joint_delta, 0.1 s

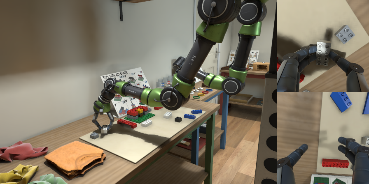R joints 0 3 110 -40 -101 -113, 483 -286 901, 0 1 -100, -19 98 1, 74, tips 0 -46 146, 12 45 147, -12 45 147. L joints 4 20 78 -24 -67 -141, 640 302 844, -2 -1 -100, 76 65 -2, 26, tips 0 22 145, 12 -21 147, -12 -21 147. Torso joints 656. Base. Camera -192 996 1317, 62 -74 -26, -77 -63 -4

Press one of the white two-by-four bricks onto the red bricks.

R500500500500500500501t500500500i500501500m500500500 L442516532443387619485t500484495i500511496m500514495 B500500500
